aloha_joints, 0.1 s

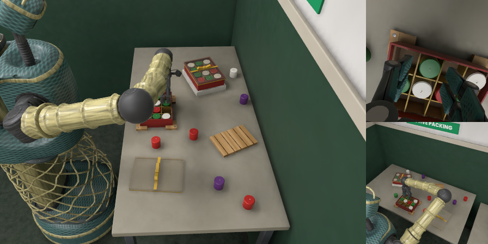R joints 114 16 74 109 -71 -75 -96, 598 135 90, 1 0 -100, 6 -100 0, 59. Torso joints 511. Base. Camera 698 -1057 1098, -1 71 -71, 100 2 1
[1.991, 0.271, 1.289, 1.902, -1.238, -1.303, -1.675, 0.53, 0.511, 0.000, 0.000, 0.000]

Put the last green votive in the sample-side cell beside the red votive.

[1.999, 0.218, 1.327, 1.859, -1.210, -1.331, -1.657, 0.57, 0.512, 0.000, 0.000, 0.000]
